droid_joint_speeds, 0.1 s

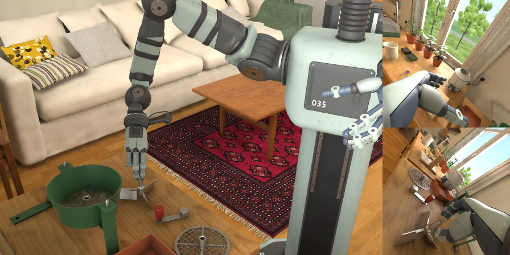R joints 143 42 -56 118 -67 -5 -87, 374 -410 78, 28 10 -96, 82 49 29, 29, tips 13 19 104, 20 60 105, 5 61 105, -8 34 55. L joints 146 40 79 133 61 12 76, 460 36 381, 41 -83 -38, -80 -53 27, 81, tips 13 10 103, 18 -89 104, 3 -89 105, -11 -90 102. Torso joints 646. Base. Camera 1082 90 668, -79 -39 -47, -45 89 0

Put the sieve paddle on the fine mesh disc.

[-0.13, 0.15, 0.13, -0.08, 0.05, 0.05, -0.08, 0.75, 0.000, 0.000, 0.000, 0.000, -0.009, 0.000, 0.000, -0.012, 0.000, 0.000, 0.000, 0.000, 0.00, 0.00, 0.00, 0.00, 0.00, 0.00, 0.00, 0.00, 0.000, 0.000, 0.000, 0.000, 0.000, 0.000, 0.000, 0.000, 0.000, 0.000, 0.000, 0.000, 0.000, 0.000, 0.000, 0.00]
